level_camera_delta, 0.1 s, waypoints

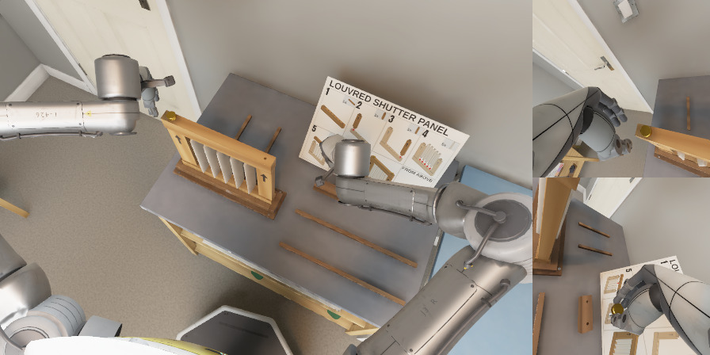R 180 912 451, 28 96 -4, -35 14 93, 17, tips 15 31 134, 26 64 136, 7 65 135, -11 47 60. L -296 730 536, 2 100 -7, 30 -7 -95, 32, tips 15 -27 134, 25 -75 135, 6 -76 135, -11 -44 71. Base. Camera 1100, -2 91 42, 100 2 0

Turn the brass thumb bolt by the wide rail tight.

R476447502492482493486t501515496i498491497m500493497r500500500 L523519502506482503495t500495499i500503499m500503499r500500499 B500500501
